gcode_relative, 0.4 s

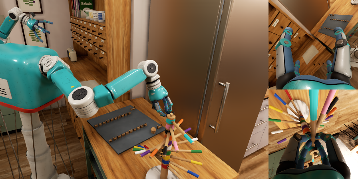R 76 -815 1203, 3 -43 -90, -10 -90 42, 14, tips 0 -14 123, 14 0 123, 0 13 122, -13 0 123. L 359 146 1455, 43 -72 -55, -80 -59 14, 126, tips 0 73 123, 73 0 123, 0 -73 123, -73 0 123. Base. Camera -629 -966 1628, 84 36 -41, 40 -91 2

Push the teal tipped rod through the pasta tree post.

T1 G91 G1 X0.0 Y0.0 Z0.0 A0.0 B0.0 C0.0 S23.8
T1 M100 (thumb) 0.0 -10.3 1.6
T1 M100 (index) 11.3 0.0 2.6
T1 M100 (middle) 0.0 13.0 4.0
T1 M100 (ring) -14.1 0.0 4.2
